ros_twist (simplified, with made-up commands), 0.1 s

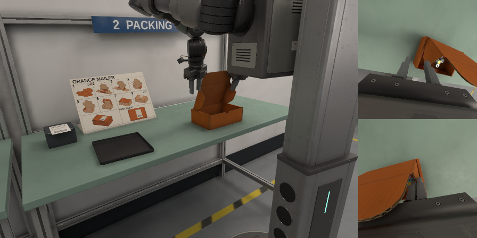R 500 -117 179, 40 8 -92, 16 -99 -1, 2. L 438 148 210, 29 -11 -95, 29 -94 20, 36. Base. Camera -543 632 434, 88 -35 -32, -38 -92 -3

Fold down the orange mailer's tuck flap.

right_twist: {linear: {x: 0.000, y: 0.000, z: 0.000}, angular: {x: 0.00, y: 0.00, z: 0.00}}
right_gripper: {position: 0.000}
left_twist: {linear: {x: 0.001, y: -0.002, z: 0.021}, angular: {x: -0.99, y: 0.51, z: 0.33}}
left_gripper: {position: 0.036}
cmd_vel: {linear: {x: 0.000, y: 0.000}, angular: {z: 0.00}}
